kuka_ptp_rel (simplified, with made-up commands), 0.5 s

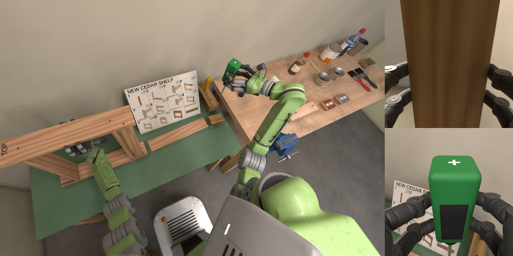R joints 46 5 64 82 104 -120 100, 554 -368 488, 86 38 -33, 42 -91 4, 34, tips 19 -21 144, 18 29 147, -18 28 147, -18 -22 143. L joints 12 26 4 51 -44 123 -31, 559 289 409, 1 -3 100, 100 0 -1, 82, tips 18 48 146, 18 -50 146, -18 -50 147, -18 48 146. Torso joints 755. Base. Camera 175 56 1035, 35 -27 -90, -41 -90 11

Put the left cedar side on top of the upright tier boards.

R: GRIP(19.4)
L: PTP_REL {A1 -0.60, A2 0.53, A3 -0.64, A4 -0.71, A5 0.30, A6 1.36, A7 -1.22}
L: GRIP(67.0)
